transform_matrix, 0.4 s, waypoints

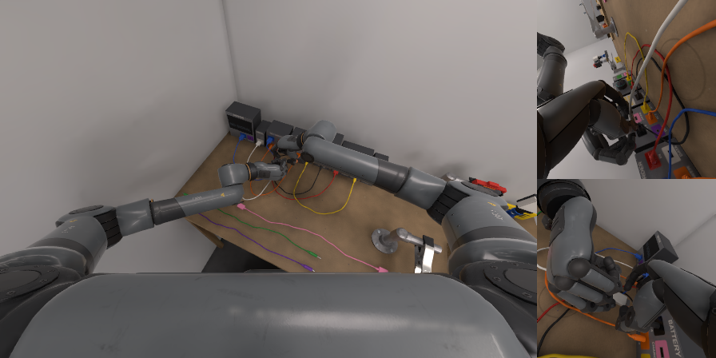R 577 -62 906, 2 5 -100, 63 77 5, 17, tips 17 21 109, 26 66 110, 6 44 66, -13 41 59. L 551 -50 912, 83 -45 -33, 46 89 -3, 0, tips 21 -33 125, 25 -62 123, 6 -35 76, -12 -33 68. Base. Head 0 58. Camera 119 0 1487, 53 0 -85, 0 -100 0
right matrix: -0.775 0.632 0.018 0.577 0.632 0.774 0.048 -0.062 0.016 0.048 -0.999 0.906; gripper: 0.017; thumb: 0.017 0.021 0.109; index: 0.026 0.066 0.110; middle: 0.006 0.044 0.066; ring: -0.013 0.041 0.059
left matrix: -0.304 0.463 0.833 0.551 0.125 0.886 -0.447 -0.050 -0.944 -0.031 -0.327 0.912; gripper: 0.000; thumb: 0.021 -0.033 0.125; index: 0.025 -0.062 0.123; middle: 0.006 -0.035 0.076; ring: -0.012 -0.033 0.068
base: 0.000 0.000 0.000
head: -0.001 1.014

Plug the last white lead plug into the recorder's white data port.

right matrix: -0.705 0.709 0.017 0.568 0.709 0.704 0.050 -0.125 0.023 0.047 -0.999 0.957; gripper: 0.025; thumb: 0.017 0.018 0.108; index: 0.026 0.075 0.109; middle: 0.006 0.044 0.074; ring: -0.013 0.040 0.066
left matrix: -0.305 0.463 0.832 0.552 0.127 0.886 -0.446 -0.050 -0.944 -0.030 -0.329 0.911; thumb: 0.025 -0.063 0.112; index: 0.024 -0.039 0.112; ring: -0.013 -0.033 0.068
